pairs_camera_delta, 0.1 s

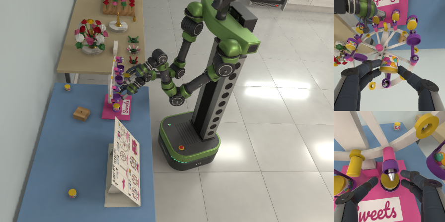R -337 -115 1998, -83 33 44, 3 -77 64, 48, tips 0 -33 145, 12 32 146, -12 32 147. L -238 -213 1714, -80 22 56, -25 72 -65, 31, tips 0 24 144, 12 -24 146, -12 -24 146. Base. Camera 1495, 13 -68 -73

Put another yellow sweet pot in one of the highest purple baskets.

R: position x=+4 y=+0 z=+0 grip=+2 index index_x=+0 index_y=+1 index_z=+0 middle middle_x=+0 middle_y=+0 middle_z=+0 | L: position x=+0 y=+0 z=+0 grip=-15 thumb thumb_x=+0 thumb_y=-10 thumb_z=-3 index index_x=+0 index_y=+9 index_z=-3 middle middle_x=+0 middle_y=+11 middle_z=-3
